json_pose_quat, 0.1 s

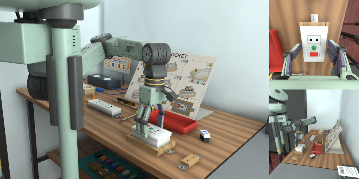R 363 -278 57, 0 0 -100, -91 41 0, 82. Base. Camera -330 -461 384, 91 33 -27, 35 -94 4
{"arm": {"position": [0.363, -0.278, 0.057], "rotation": [0.002, 0.544, -0.839, 0.001], "gripper": 0.082}, "base": [0.000, 0.000, 0.000]}

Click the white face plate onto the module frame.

{"arm": {"position": [0.363, -0.278, 0.061]}}
